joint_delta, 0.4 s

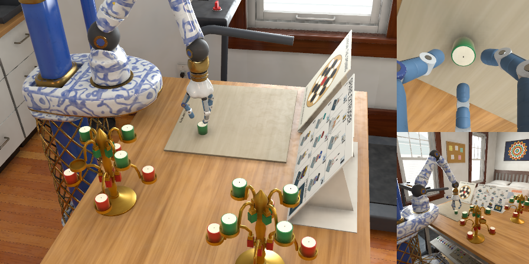R joints -11 31 -24 127 26 27 -39, 413 -65 83, -1 -1 -100, 100 10 -1, 50, tips 0 -33 147, 29 16 147, -28 16 146. Torso joints 575. Base. Camera 833 -1457 1050, -24 78 -58, 97 25 -6

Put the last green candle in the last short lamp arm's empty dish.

R509504508500506494491499t500501500i500500500m500500500
